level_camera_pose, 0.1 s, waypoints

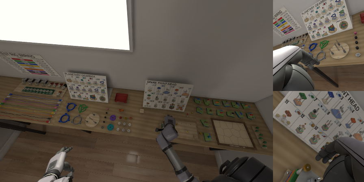R 243 824 195, 15 99 -4, 24 0 97, 72, tips 15 6 126, 25 91 127, 5 96 125, -15 97 122, -38 96 106. L -380 690 -34, 0 100 0, 47 0 -88, 96, tips 15 12 123, 26 -105 124, 5 -106 125, -16 -106 122, -40 -102 103. Base. Head -28 58. Camera 961, 0 85 53, 100 0 0
R561706299515599496524500597072t500500500i500500500m500500500r500500500l500500500 L405672242500600500547500412096t500500500i500500500m500500500r500500500l500500500 B500500500 E500500

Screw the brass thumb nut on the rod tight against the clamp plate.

R561710299514599497524500597075t500492499i500504499l501499501 E502500
